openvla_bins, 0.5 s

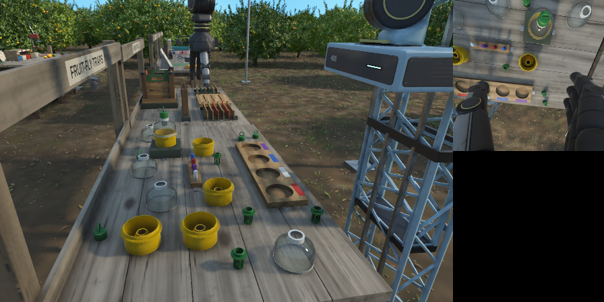R -98 -298 1182, -2 92 39, -24 -38 89, 152, tips 0 -92 176, 30 90 178, 0 90 178, -30 90 178. Base. Camera 518, 1 -92 -39

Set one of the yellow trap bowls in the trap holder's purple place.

128 160 142 128 128 128 255 128 128 128 128 128 128 128 128 128 128 128 128 128 128 128
